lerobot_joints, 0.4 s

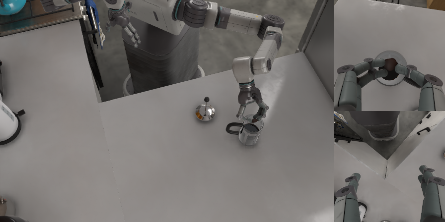R joints 122 7 -60 104 116 -115 18, 408 76 295, 0 0 -100, 0 100 0, 126, tips 0 -75 146, 12 74 147, -12 74 147. L joints 124 116 -84 110 -117 88 -47, 422 706 150, 36 50 -79, 81 -59 -1, 16, tips 0 20 130, 12 -16 131, -12 -11 130. Torso joints 146. Camera 1205 804 1490, -42 -28 -87, -51 86 -3
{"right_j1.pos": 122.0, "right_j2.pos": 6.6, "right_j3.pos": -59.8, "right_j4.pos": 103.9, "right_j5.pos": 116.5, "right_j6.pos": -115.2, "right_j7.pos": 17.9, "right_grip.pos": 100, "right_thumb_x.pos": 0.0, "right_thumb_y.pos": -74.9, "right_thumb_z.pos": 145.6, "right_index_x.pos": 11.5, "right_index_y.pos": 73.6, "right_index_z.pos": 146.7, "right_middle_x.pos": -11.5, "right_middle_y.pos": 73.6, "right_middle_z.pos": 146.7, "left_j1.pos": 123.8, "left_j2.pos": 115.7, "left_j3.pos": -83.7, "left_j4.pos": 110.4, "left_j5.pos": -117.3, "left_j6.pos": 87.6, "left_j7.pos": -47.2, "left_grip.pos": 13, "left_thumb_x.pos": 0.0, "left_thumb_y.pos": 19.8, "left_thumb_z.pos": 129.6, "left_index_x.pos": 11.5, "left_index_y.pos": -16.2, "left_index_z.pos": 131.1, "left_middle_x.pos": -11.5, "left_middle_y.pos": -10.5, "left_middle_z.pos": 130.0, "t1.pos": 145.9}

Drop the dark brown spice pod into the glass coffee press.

{"right_j1.pos": 124.5, "right_j2.pos": 8.0, "right_j3.pos": -63.7, "right_j4.pos": 108.1, "right_j5.pos": 111.9, "right_j6.pos": -105.6, "right_j7.pos": 11.0, "right_grip.pos": 86, "right_thumb_x.pos": 0.0, "right_thumb_y.pos": -62.8, "right_thumb_z.pos": 145.7, "right_index_x.pos": 11.5, "right_index_y.pos": 61.5, "right_index_z.pos": 146.9, "right_middle_x.pos": -11.5, "right_middle_y.pos": 61.5, "right_middle_z.pos": 146.9, "left_j1.pos": 124.1, "left_j2.pos": 115.7, "left_j3.pos": -83.1, "left_j4.pos": 110.4, "left_j5.pos": -117.1, "left_j6.pos": 88.0, "left_j7.pos": -47.5, "left_grip.pos": 14, "left_thumb_x.pos": 0.0, "left_thumb_y.pos": 20.8, "left_thumb_z.pos": 129.6, "left_index_x.pos": 11.5, "left_index_y.pos": -17.2, "left_index_z.pos": 131.2, "left_middle_x.pos": -11.5, "left_middle_y.pos": -10.8, "left_middle_z.pos": 130.1, "t1.pos": 143.2}
